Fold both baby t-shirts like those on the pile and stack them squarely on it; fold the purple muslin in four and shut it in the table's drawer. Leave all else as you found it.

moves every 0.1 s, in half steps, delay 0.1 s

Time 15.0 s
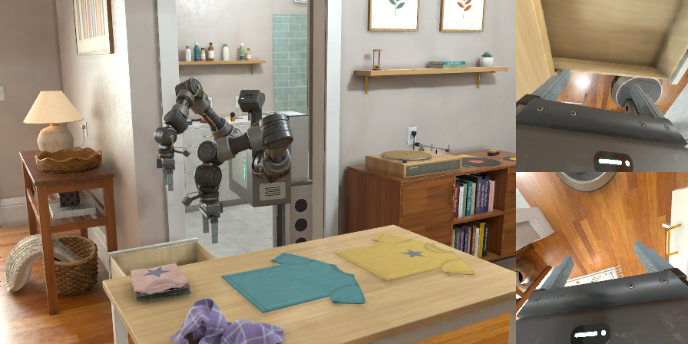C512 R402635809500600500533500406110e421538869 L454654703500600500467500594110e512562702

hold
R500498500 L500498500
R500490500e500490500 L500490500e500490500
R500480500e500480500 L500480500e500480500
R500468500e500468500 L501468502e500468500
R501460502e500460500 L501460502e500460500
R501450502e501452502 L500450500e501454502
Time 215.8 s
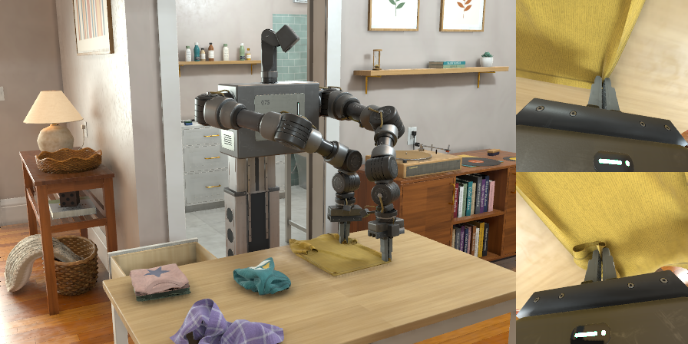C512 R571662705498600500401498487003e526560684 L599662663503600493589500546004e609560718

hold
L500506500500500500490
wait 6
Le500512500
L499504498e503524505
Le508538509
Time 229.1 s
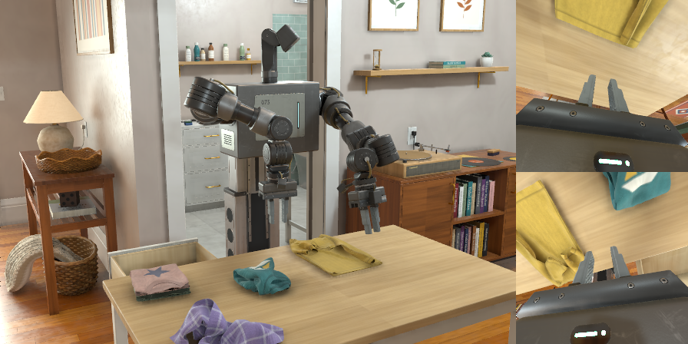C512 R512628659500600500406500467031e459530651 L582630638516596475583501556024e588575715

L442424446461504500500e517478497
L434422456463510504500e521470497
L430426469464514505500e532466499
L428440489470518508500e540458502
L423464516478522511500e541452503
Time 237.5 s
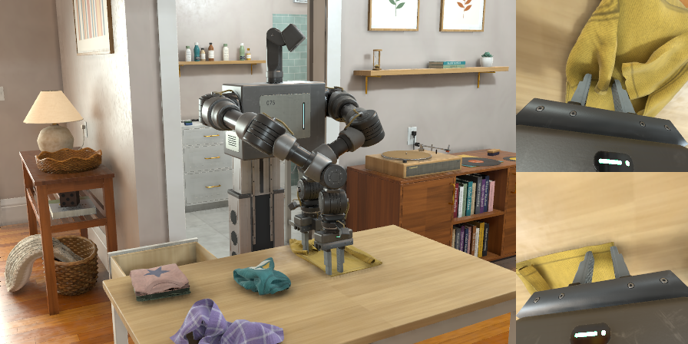C512 R553663639503600493411500454031e502558652 L541662684502600501587498549038e588561702

hold
L500504500
R500504500
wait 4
R500504500500500500495 L500504500502500499496
R503504501 L497504499
R504504502500500500490 L495504499500502500490
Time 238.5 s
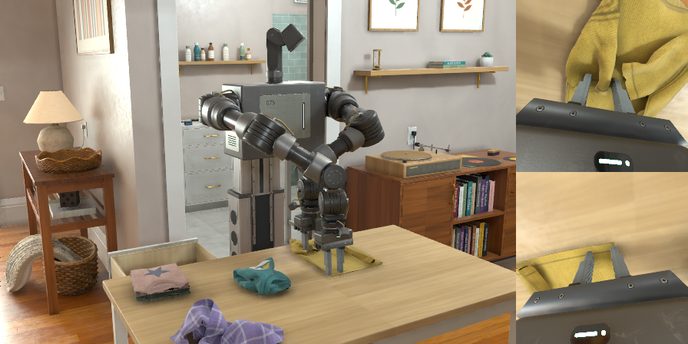C512 R553663639503600494411500454030e502558652 L541662684502600501587497549038e588561702

R504504502 L493504497500502500490
R504506502500500500497 L496504498502500499496
R504504502 L495504499
R504504502500498500497 L495504499500500500495
R507504503 L493504497500500500500
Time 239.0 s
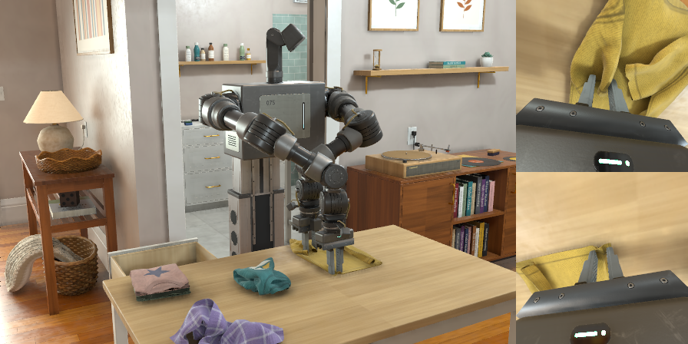C512 R554663639503600494411500454015e502558652 L540662683502600501587497549019e586561701

R507504503500500500496 L495504496500500500495
L493504497
R504506502500500500497 L495504499500500500496
R505504501 L493504497
R504504502500500500497 L493504497502500499497
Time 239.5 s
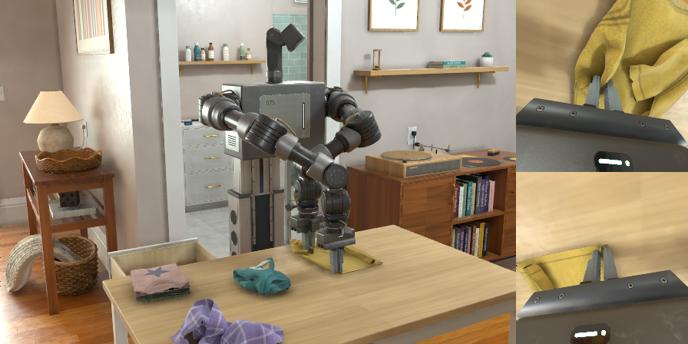C512 R555663640503600493411500454007e503558653 L538662682502600501587498549010e585561701

R505504501
L496504498
L499504498500500500495
hold
R501506502500500500490 L500504500
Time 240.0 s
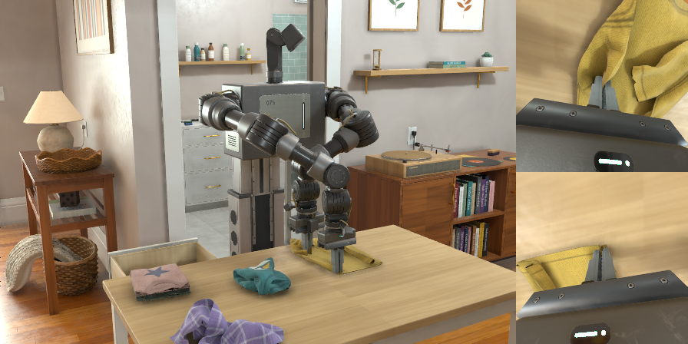C512 R556663640503600493411500454003e504558653 L537662682503600501587497549003e583561701

hold
R501504502
hold
L500506500
hold
L500504500
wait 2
R502502499 L500500500500498500500
R503500501 L503496501500496500500
R503494501 L505490504500490500500
R505488501 L509482507500486500500
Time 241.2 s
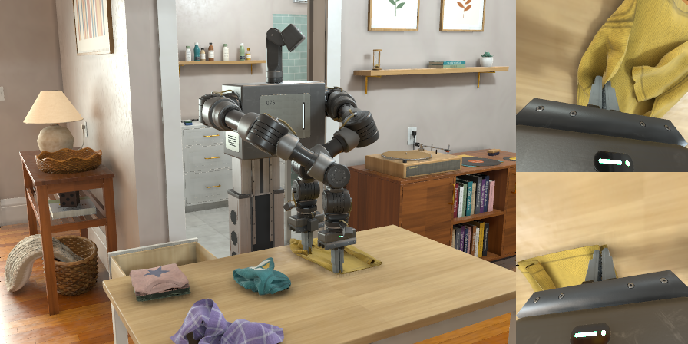C512 R556663640503600493411500454003e504558653 L537662682503600501587497550003e583561701

R508482502498500501500 L513474511500480500500
R510480506498500504500 L516472516498478501500
R511480507497500507500 L518472519498478501500
R511482507495500508500 L521476520500478500500
R514484508495500508500 L521478520501478502500
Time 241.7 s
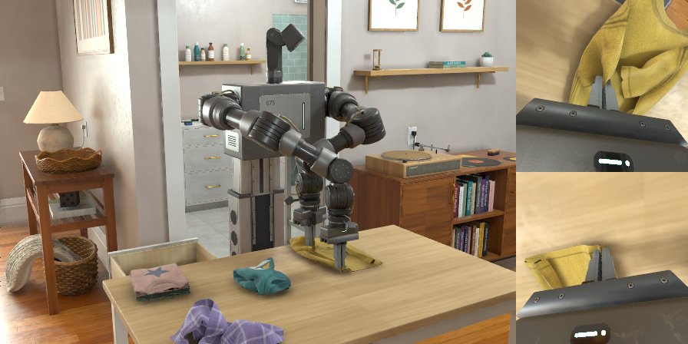C512 R558659641501600492411497454003e506555654 L540656685502600500578498563003e590559702

R514488508495500508500 L523482523501478502500
R514492508495500508500 L524488525500476500500
R514494508495500508500 L524494525500476500500
R516498507494500506500 L523500523500478500500
R514500508494502506500 L524502525500478500500
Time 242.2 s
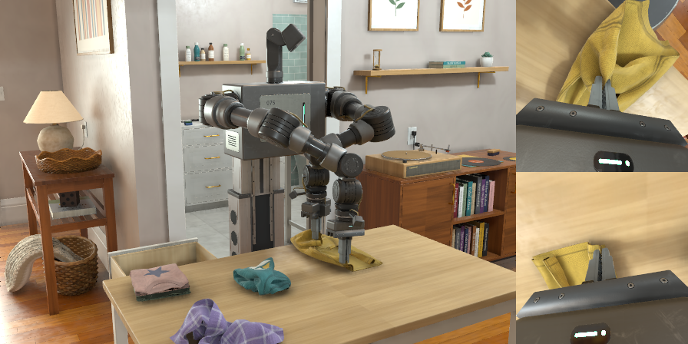C512 R561656643495599488412490454003e514554659 L546652690501600501564499577003e598558703

R514504508495500508500 L523506523500478500500
R513508506495500508500 L522510522500476500500
R510512506495500508500 L520514518500476500500
R510512506495500508500 L516518516500478500500
R508512505494500506500 L513520513500480500500
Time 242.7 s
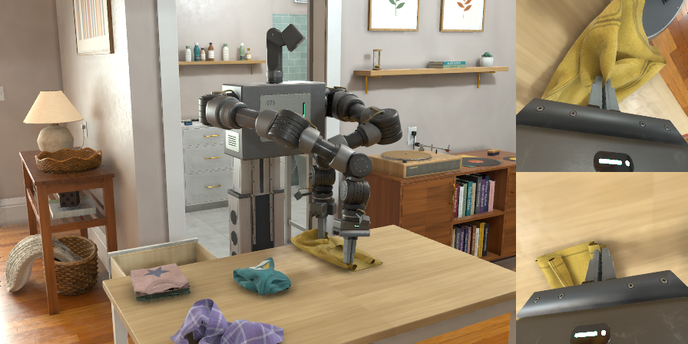C512 R565657645489598484412483456003e521556665 L552654696501600500548499588003e605560706

R505512504496500505500 L508520509498482501500
R504510502498500504500e511522514 L506516506498486501500
R503508501 L503510505500492500500
R501504502498500501500 L501504502500496500500
hold
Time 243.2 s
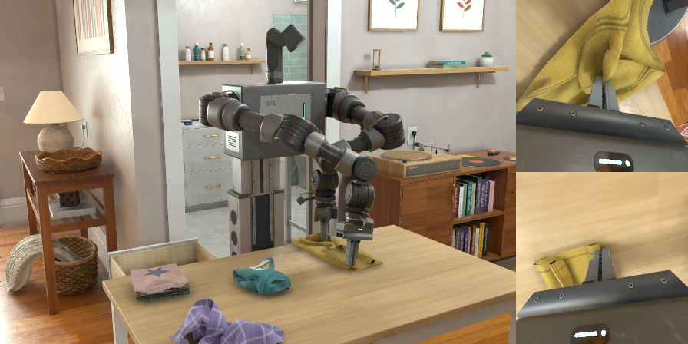C512 R566660645485597481413479456003e525561669 L554658698500600500536500593003e608565708

hold
R500500500 L500500500
hold
L504500502
L510500506
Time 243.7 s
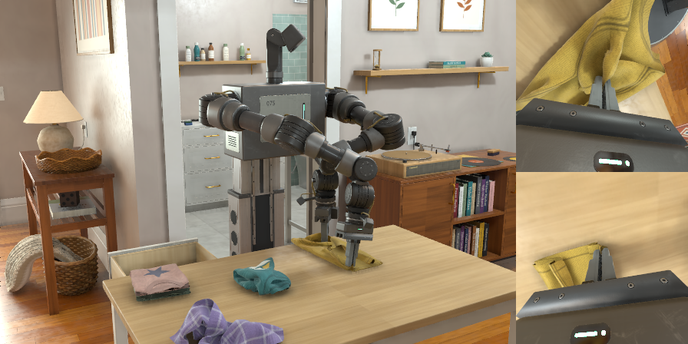C512 R566660645485597481413478456003e525561670 L554658698500600500536500593003e608565708

L510500506
L507500503
L503500501
hold
hold
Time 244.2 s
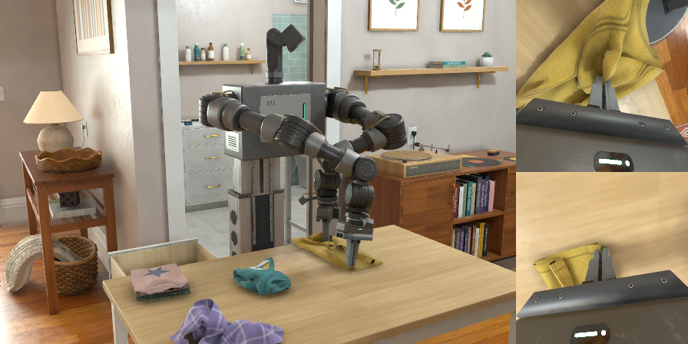C512 R566660645485597481413478456003e525561670 L555658699500600500536500593003e609565708

hold
R501500502502500499510 L501500502500500500510
R503500501503500498509 L500500504500500500512
R504498502505500497500 L502500508
R507498503509500495509 L502500511500500500514
R508496505509500495500 L503500512
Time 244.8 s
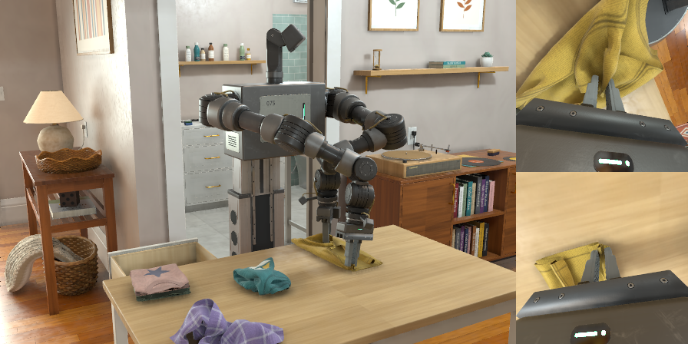C512 R567660646487598483412481456012e524561669 L556658700500600500535500593022e610565709

R507496503508502493512 L503500512500500500504
R505498504506502494500 L503498510
R504498502505500497500 L501498506
hold
R500500500502500499500
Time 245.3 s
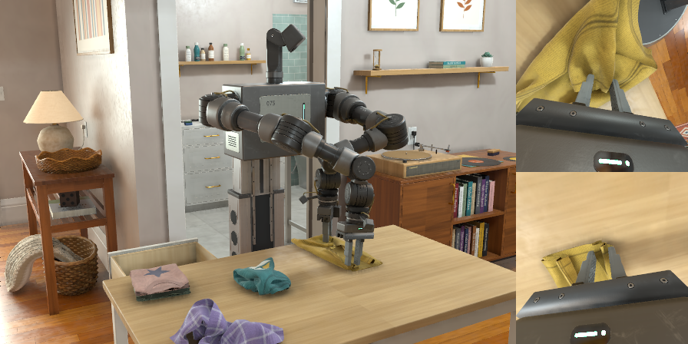C512 R568659646491599489412487455024e523560667 L556658702500600500535500593030e611565709

R500500500
hold
hold
R504500502501500497500 L499494503e494480494
R510500506500500493500 L499488503e493472492
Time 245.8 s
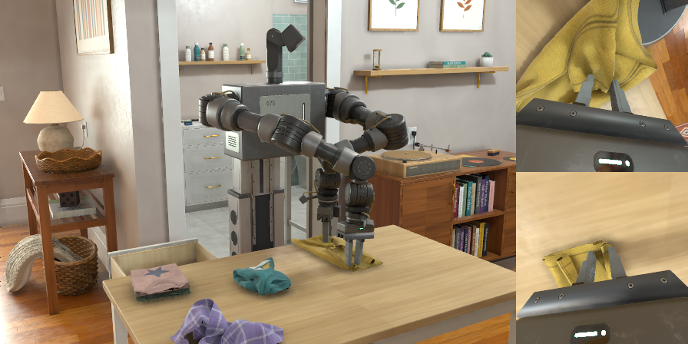C512 R568659646491599490411487455024e523560667 L556658702500600500535500593030e611565709

R518500510501498486500 L499476503e494454490
R522500513501498478500 L500466504502500499505
R516496511500498481500 L505456504502498499500
R507492508499500487500 L507450503502494499512
R502488508496500493500 L515450502500492500500
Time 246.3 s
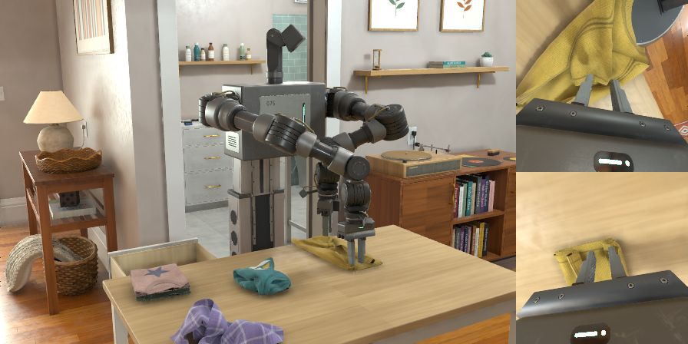C512 R572659649503599490411498454024e517559662 L556652703500600500535500594035e610556707

R500484507 L519452505501492502506
R498478508496500498500 L526454505500492500500
R497472507 L533454504500492500506e523430512
R497468507496500498500 L537456504500492500500e528430516
R497466507 L541458503500492500505e534444522
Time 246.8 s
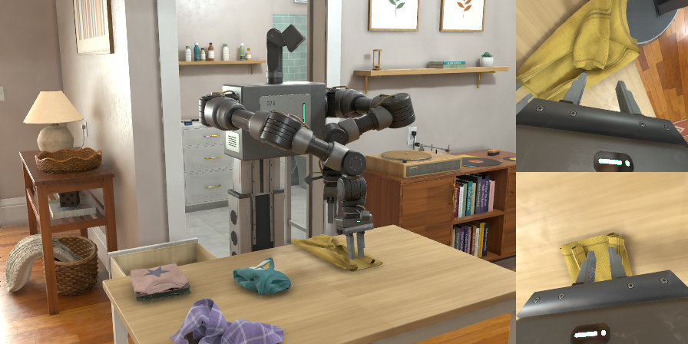C512 R572655650507599487411500454024e514556659 L562640704500600500529500596054e616545709

R499464505497500499500 L541464503500492500500
R500466504497500499500 L540470502502494499500
R499474503 L531478500502496499500
R498484501 L519486500500498500500
R498492501 L509494499500498500500
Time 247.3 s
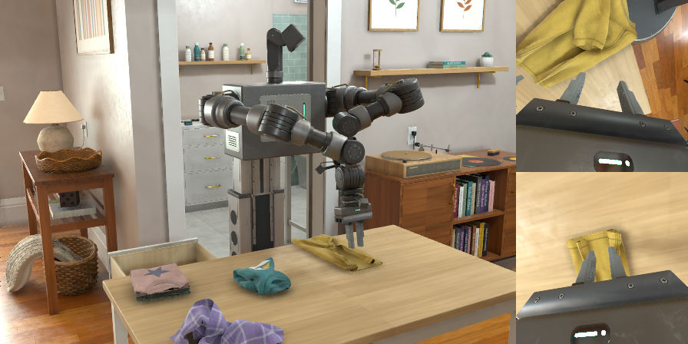C512 R572646652508598485411500454024e512550657 L572631704500600500523500597059e624534715

L503498501
hold
hold
L500500500
R497500499500502500500 L502500499
R495498499502504499500 L507500496501498502500
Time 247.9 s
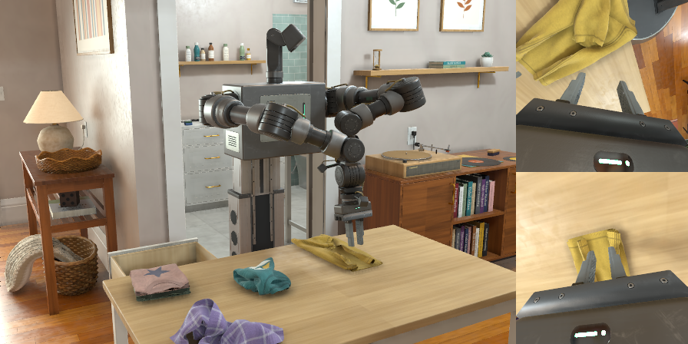C512 R571645652508599485411500454024e512549657 L572631704500600500522500598059e625534715

R490496494504512500500 L513500490499494503497
R483492491507520500500 L520500486500488504500
R478490487510528501503 L525502480500484504500
R473490486514532501500 L531504474500482507500
R473492486515534502500 L532506472500480507494
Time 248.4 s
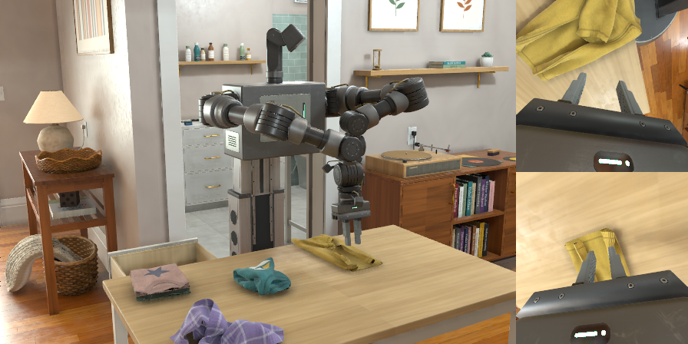C512 R568644650506599488406502466024e509549655 L576631702498600501515500599056e629535718

R476492487515536502500 L532506467499480505500
R479494489515536502500 L529508466499480505497
R479494489516538500500 L524508467500480507500
R480496491514538501500 L523510468500478507497
R487496494514536501503 L521510464500478507500
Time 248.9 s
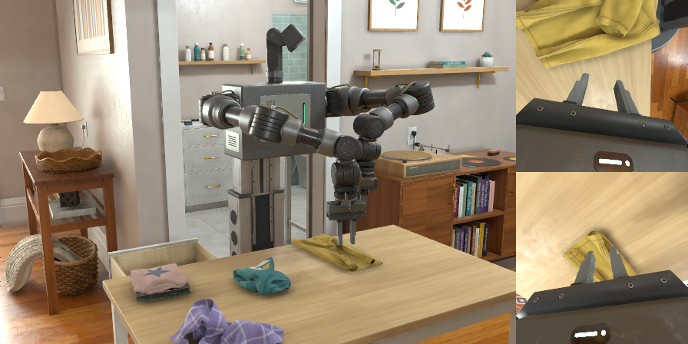C512 R563642647503600500400503496027e504551653 L584633694492600499499500600047e636538723

R491498496515536502500e493502500 L518510464499480505497
R493500500517536501500e492504498 L517510462499480505500
R496500500514536501503 L515512463499480505500
R498502501509538499500 L512514462499482505500
R501502502506538499500 L509514460499486505497e491510493
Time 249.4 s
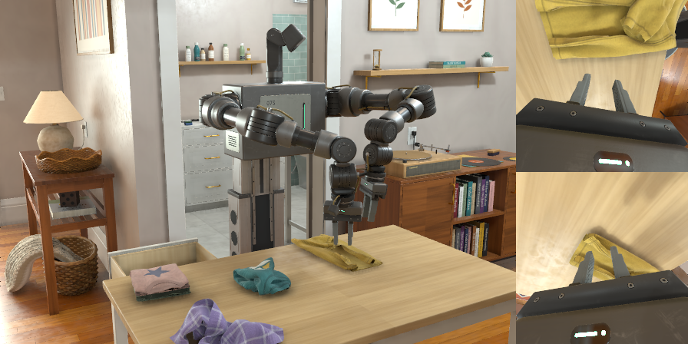C512 R560642646504599512404501527031e502553651 L588635685487599497481500598041e638542725

R503504501503538498500e484502493 L506516459498488504500
R504508500502538496500 L505520457499486503500
R505512501502540496500 L502524457499486503500
R507514503503540498503 L499524456498486504500
R508516502503540498500 L497526455498488504500
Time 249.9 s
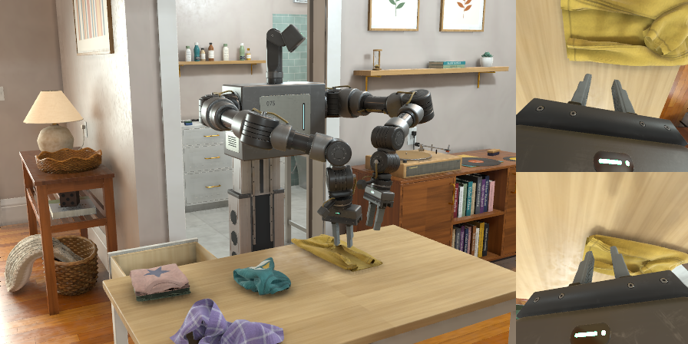C512 R561643646510599513418501558031e498555649 L590640675484599495469500595038e635546722

R511518503503538498500 L495530456498488504497
R512520504502538499500 L493530453498488501500
R514520503502538499500 L491530454498486501500
R514520503502534496500 L489526458498488501500
R513516502502526496500 L490522468499490503500
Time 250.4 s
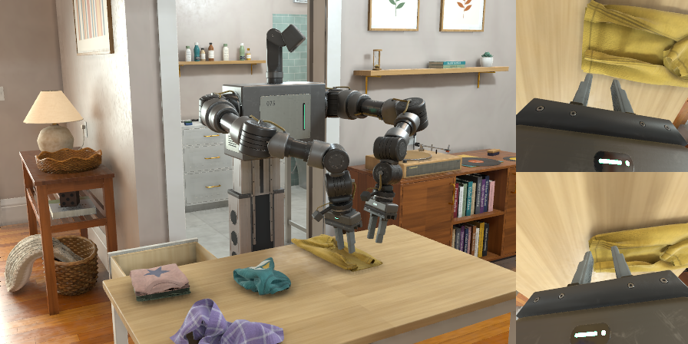C512 R564648647515598511442500581034e496561650 L589647663482598492459500591035e629553717

R509510504501518497500e503508501 L494514478498494501500
R507504503500510500500 L496508486498496501500
hold
L500502500
hold
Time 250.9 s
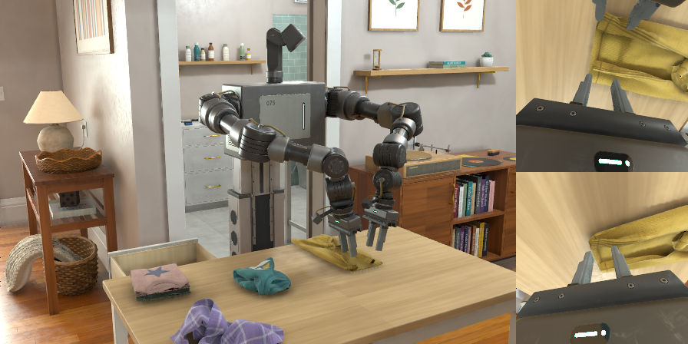C512 R566651647518598509454500589034e496564650 L587651658481598491454500589035e625556715

L500500500
R500502500
R498506501 L500504500
R498514501 L501512502
R498522501 L499524503
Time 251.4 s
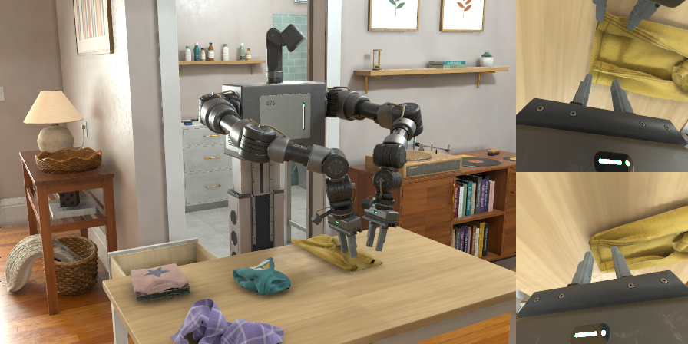C512 R566651647518598509454500589034e496564650 L587651658481598490454500589035e625556715

R497530499500502500503 L498532501
R496536500 L498536501
R496536500 L500536500
R497528499 L498528501
R498518501499500498497 L498520501
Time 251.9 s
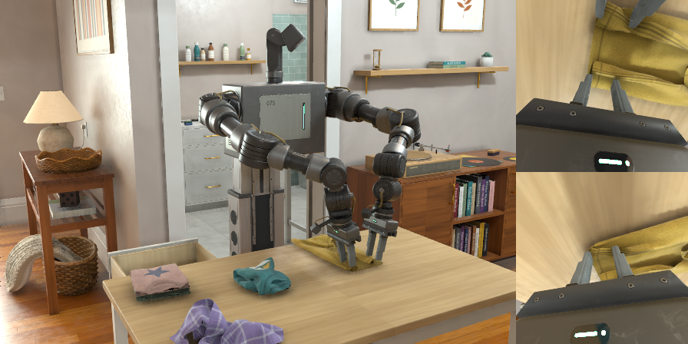C512 R565659647518598509454500589037e497569651 L587659658481598491454500589035e623562715

R500510500499500498509 L500508500
hold
hold
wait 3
L500502500
R500502500 L500504500
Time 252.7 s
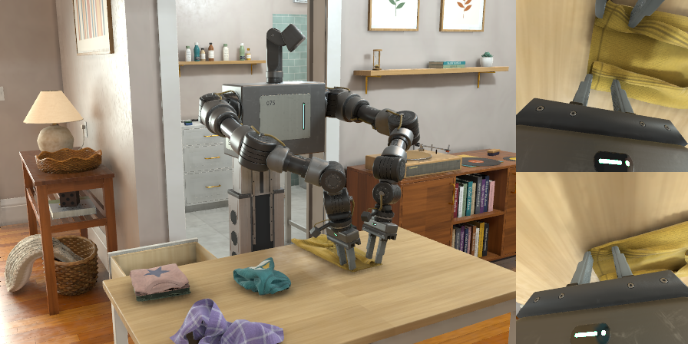C512 R565661647519598509454501589036e496570652 L587661659481598490454500589035e622563715

R500504500 L500506500
R500506500 L500506500
L500508500
L500508500
hold
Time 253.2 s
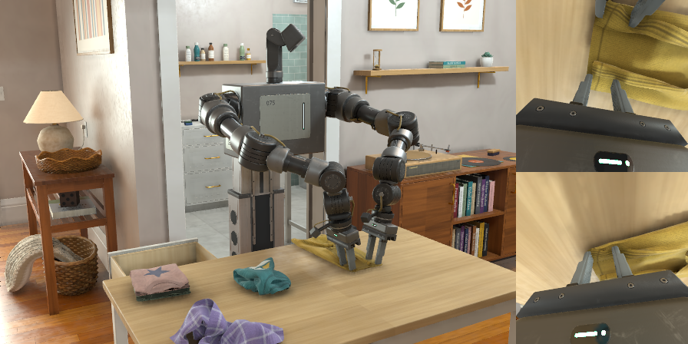C512 R565661647519598509455501589036e496571652 L587662658481598490454500589035e622564715

R500506500
hold
R499506498
hold
L500506500
R500506500
R500508500
hold
hold
R498506501
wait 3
R498506501501500502495 L501506502500500500496
L499506503
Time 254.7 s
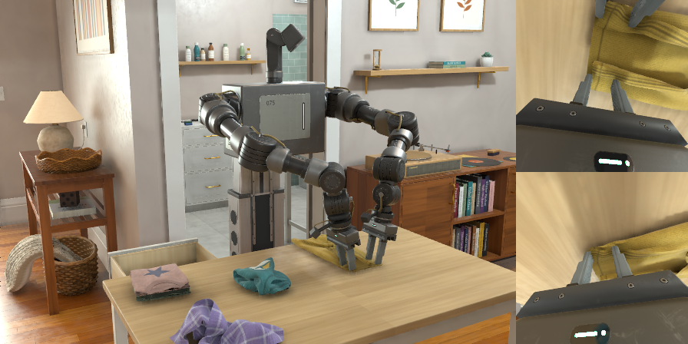C512 R565661647519598509455501589036e496571652 L587662658482598490454500589035e622564715

R498508504501500502490 L499506505500500500490
R497508507 L497506507501500502490
R495506508500500500496 L497506507503500501497
R495506508 L497508507
R497506507500500500495 L497508507500502500494
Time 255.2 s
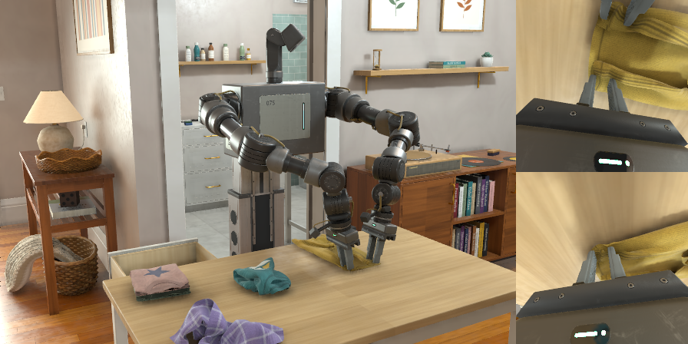C512 R565662648519598509455500589022e496571652 L587662659481598490454500589023e623564715

R497508507 L497506507
R497506507501500502495 L497506507500500500496
R497506507 L495506508
R496508505501498502496 L497506507502500499496
R497508507 L497506507
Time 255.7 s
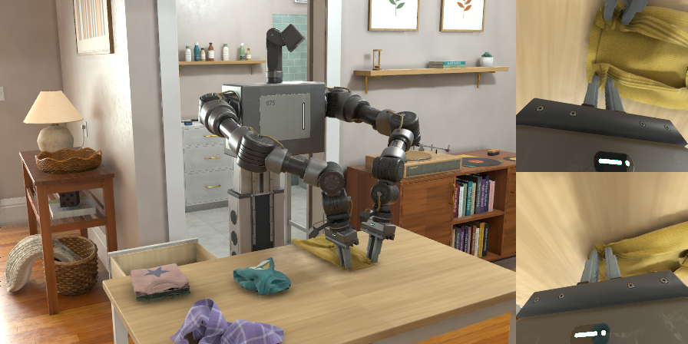C512 R564662649519598509455500589013e495571651 L586662660482598490454501589013e624564715

R495506508500500500497 L497508507501500502497
L497506507501500502500
hold
hold
L499508503
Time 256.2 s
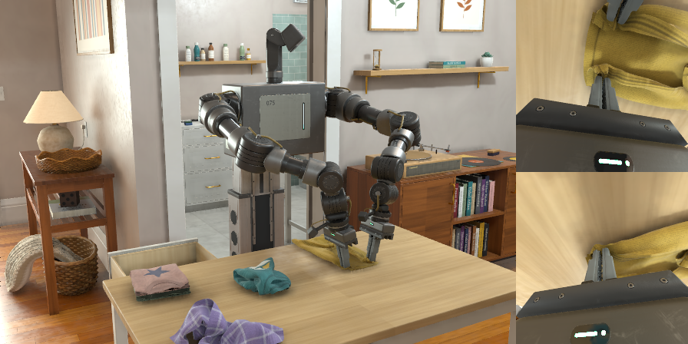C512 R563662650519598509455501589004e494572651 L586662662481598490454500589003e624564716

R499508503
L499506503
R498506501
R498506501
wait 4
L499508503
hold
R498508501
hold
hold
hold
R498506501
L499506503
hold
hold
hold
R498508501 L500508500
hold
R499506503
hold
R498508501 L499506503
hold
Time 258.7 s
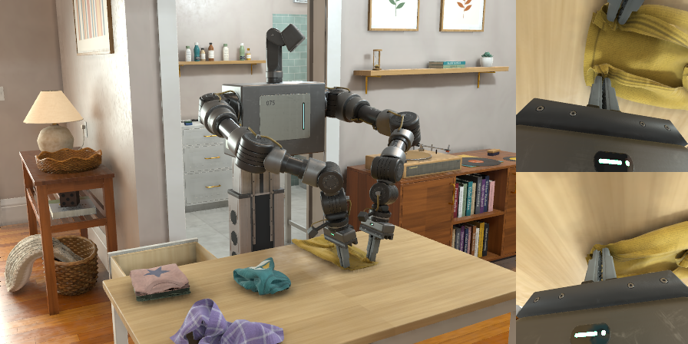C512 R563662650519598509454501589004e494572651 L586662662481598490454500589003e624564716

hold
R498506501 L500508500
hold
hold
hold
hold
R498508501
L500506500
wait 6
R498506501 L499508503
hold
R500508500
L500506500
hold
R498506501
